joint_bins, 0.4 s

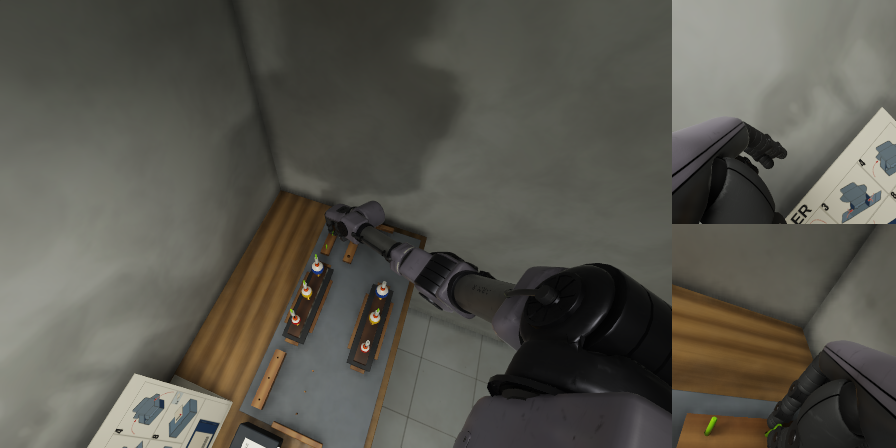R joints 13 20 52 35 -29 -9, 501 -458 56, 5 12 -99, 98 -21 3, 0, tips 13 37 125, 21 50 126, 5 43 70, -11 40 62, -27 38 56. L joints 3 26 131 21 -94 17, 450 340 395, 0 0 -100, -100 0 0, 96, tips 15 12 123, 26 -105 124, 5 -106 125, -16 -106 122, -40 -102 103. Torso joints 751. Base. Head -54 60. Camera 199 -54 987, 29 -40 -87, -81 -58 0

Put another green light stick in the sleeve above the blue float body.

106 136 180 109 103 163 0 128 128 128 128 128 128 128 128 128 128 128 128 128 128 128 128 128 128 128 128 128 255 128 128 128 128 128 128 128 128 128 128 128 128 128 128 128 128 128 128 128 128 128
